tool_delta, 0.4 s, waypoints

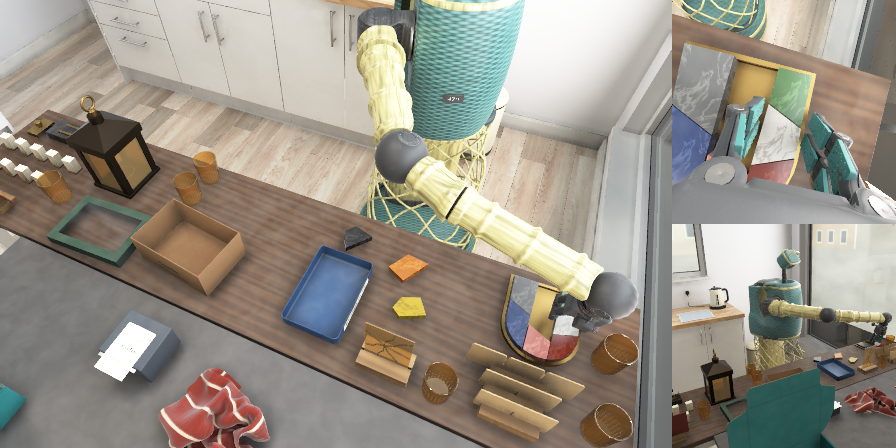R 527 958 479, 15 94 30, 89 0 -45, 60. Base. Camera 1002, -2 78 62, 100 2 0

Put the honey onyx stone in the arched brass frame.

R510483468500496502517 B500500500
